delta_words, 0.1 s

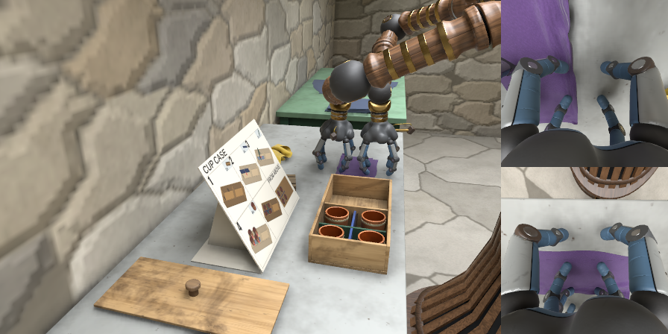R 460 604 1445, 6 100 -2, -89 4 -46, 87, tips 0 -53 179, 54 0 179, 0 54 179, -54 -1 178. L 300 604 1496, -7 100 2, -89 -5 -45, 87, tips 0 54 179, 53 1 178, 0 -53 178, -54 0 179. Base. Camera 624, -1 38 93, 100 3 0

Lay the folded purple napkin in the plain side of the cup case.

R left 2 down 3 tipaway 0 close 9t500505500i495500500m500495500r504500500 L down 3 tipaway 0 close 8t500495500i497499501m500504501r504500500 B500500500
